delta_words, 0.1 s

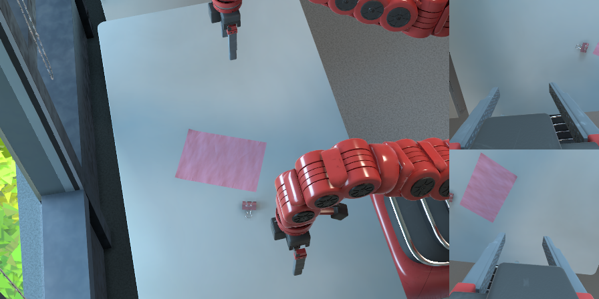R -36 1261 1034, -1 100 0, -24 0 97, 60. L 85 1271 520, 0 100 0, -21 0 98, 80. Camera 1533, -3 86 51, 100 4 0

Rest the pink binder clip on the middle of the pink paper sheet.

R right 3 down 22 near 40 tipnear 2 ccw 10 tipleft 1 L right 0 tipaway 0
